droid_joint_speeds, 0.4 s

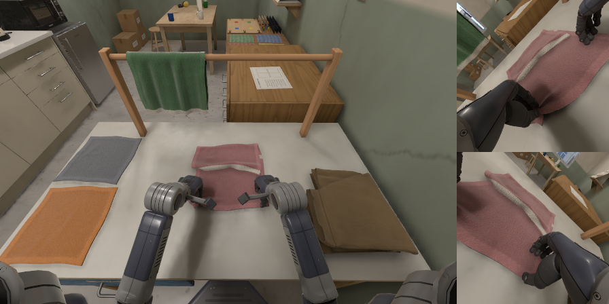R joints -36 0 20 115 -6 -78 9, 430 -117 817, 1 0 -100, 99 10 1, 45, tips 15 16 125, 21 76 125, 5 76 125, -12 77 121, -28 79 109. L joints -45 0 30 117 -2 -80 3, 419 111 826, 0 0 -100, -98 21 0, 0, tips 14 -39 124, 21 -55 126, 2 -52 125, -13 -47 122, -28 -49 110. Torso joints 559. Base. Head 0 48. Camera 110 0 1418, 67 0 -74, 0 -100 0

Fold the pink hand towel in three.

[0.00, 0.00, 0.00, 0.00, 0.00, 0.00, 0.00, 0.67, -0.003, 0.017, -0.003, 0.000, -0.019, 0.000, -0.001, -0.022, -0.002, 0.000, -0.021, 0.000, 0.000, -0.018, 0.000, 0.00, 0.00, 0.00, 0.00, 0.00, 0.00, 0.00, 1.00, 0.000, 0.000, 0.000, 0.000, 0.000, 0.000, 0.000, 0.000, 0.000, 0.000, 0.000, 0.000, 0.000, 0.000, 0.000, 0.000, 0.000, 0.000, 0.000, 0.00, 0.00]
